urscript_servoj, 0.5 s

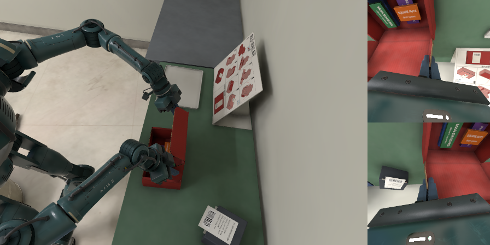R joints 89 13 -92 70 67 -61 43, 648 2 160, 54 19 -82, -34 94 0, 2. L joints 92 46 -97 83 81 -52 20, 644 238 160, 54 -20 -82, 35 94 0, 2. Torso joints 352. Base. Camera 648 -332 867, 1 61 -79, 99 8 8
servoj([1.5568, 0.2273, -1.6034, 1.2233, 1.1654, -1.0632, 0.7577]) # right
rq_move(250) # right
servoj([1.6113, 0.8095, -1.6869, 1.4425, 1.4101, -0.8994, 0.3473]) # left
rq_move(250) # left
set_torso([0.352])
set_base([0.000, 0.000, 0.0000])

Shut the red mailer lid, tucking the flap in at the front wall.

servoj([1.5802, 0.0804, -1.6377, 1.1359, 1.0441, -1.2535, 1.1739]) # right
rq_move(255) # right
servoj([1.6636, 0.7194, -1.7604, 1.5027, 1.1635, -1.0395, 0.9406]) # left
rq_move(253) # left
set_torso([0.351])
set_base([0.000, 0.000, 0.0001])
